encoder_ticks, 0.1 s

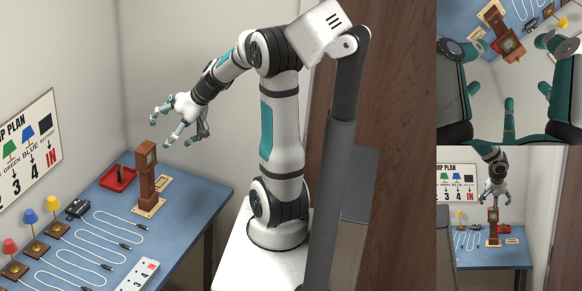R joints 53 5 128 48 33 -80, 433 -326 335, 55 -4 -84, 82 -19 54, 103, tips 0 -60 147, 64 -21 147, 35 48 147, -35 49 147, -57 -19 147. Torso joints 777. Base. Camera -102 1182 1501, 20 -77 -61, -96 -27 2
2653,2106,3501,2596,2428,1143,103,0,-60,147,64,-21,147,35,48,147,-35,49,147,-57,-19,147,777,0,0,2048

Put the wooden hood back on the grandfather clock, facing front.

done
